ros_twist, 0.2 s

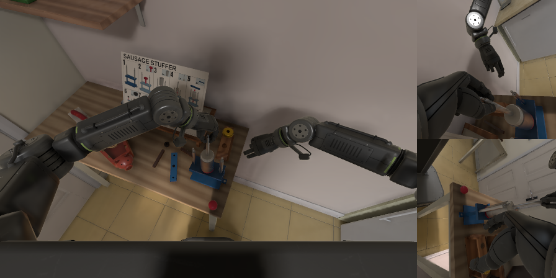R 450 -182 193, 37 2 -93, -31 95 -10, 60, tips 13 3 104, 20 75 106, 5 76 105, -9 34 55, -18 33 50. L 433 2 304, 0 0 -100, -34 94 0, 3, tips 13 -31 105, 20 -47 105, 5 -47 106, -8 -35 47, -18 -35 43. Base. Head 0 57. Camera 124 -1 790, 54 0 -84, 0 -100 0

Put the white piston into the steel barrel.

right_twist: {linear: {x: 0.000, y: 0.000, z: 0.000}, angular: {x: 0.00, y: 0.00, z: 0.00}}
right_gripper: {position: 0.060}
right_thumb: {thumb_x: 0.000, thumb_y: 0.000, thumb_z: 0.000}
right_index: {index_x: 0.000, index_y: 0.000, index_z: 0.000}
right_middle: {middle_x: 0.000, middle_y: 0.000, middle_z: 0.000}
right_ring: {ring_x: 0.000, ring_y: 0.000, ring_z: 0.000}
right_little: {little_x: 0.000, little_y: 0.000, little_z: 0.000}
left_twist: {linear: {x: -0.003, y: 0.007, z: -0.043}, angular: {x: 0.00, y: 0.00, z: 0.00}}
left_gripper: {position: 0.000}
left_thumb: {thumb_x: -0.004, thumb_y: -0.006, thumb_z: -0.004}
left_index: {index_x: 0.000, index_y: 0.006, index_z: -0.004}
left_middle: {middle_x: -0.002, middle_y: 0.005, middle_z: -0.004}
left_ring: {ring_x: -0.005, ring_y: -0.008, ring_z: -0.008}
left_little: {little_x: 0.000, little_y: 0.000, little_z: 0.000}
cmd_vel: {linear: {x: 0.000, y: 0.000}, angular: {z: 0.00}}
head: {pan: 0.00, tilt: 0.00}
